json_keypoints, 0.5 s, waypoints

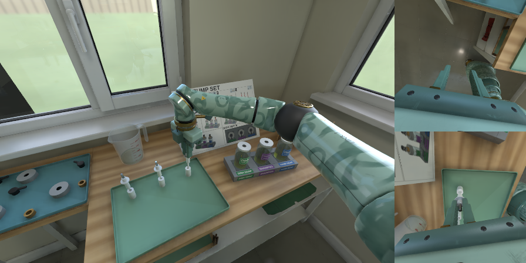R 574 -177 130, 0 0 -100, -95 -31 0, 12. L 401 403 226, 0 1 -100, -1 -100 -1, 46. Base. Head -24 37. Camera 169 -35 551, 73 -33 -60, -41 -91 0
{"right": {"points": [574.2, -176.8, 249.8, 589.2, -172.3, 129.8, 558.5, -182.3, 129.9]}, "left": {"points": [400.9, 402.4, 346.5, 401.3, 370.1, 226.3, 401.6, 436.0, 226.7]}, "base": [0.0, 0.0, 0.000], "head": [-0.421, 0.648]}

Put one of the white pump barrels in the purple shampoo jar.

{"right": {"points": [560.4, -230.5, 350.4, 569.5, -227.8, 230.4, 550.5, -234.1, 230.5]}, "left": {"points": [400.7, 402.3, 346.6, 401.1, 369.9, 226.5, 401.5, 435.8, 226.8]}, "base": [-0.2, -0.2, -0.001], "head": [-0.420, 0.648]}
